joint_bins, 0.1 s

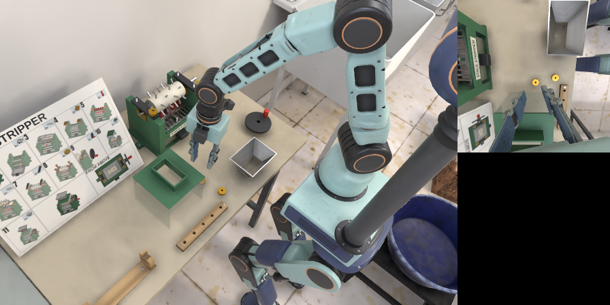R joints -43 19 -16 125 9 37 95, 365 189 885, 0 1 -100, -96 -27 -1, 41. Torso joints 319. Base. Camera -7 683 1749, 31 -52 -80, -75 -64 13

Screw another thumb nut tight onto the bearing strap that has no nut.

131 134 131 128 131 124 123 75 128 128 128 128
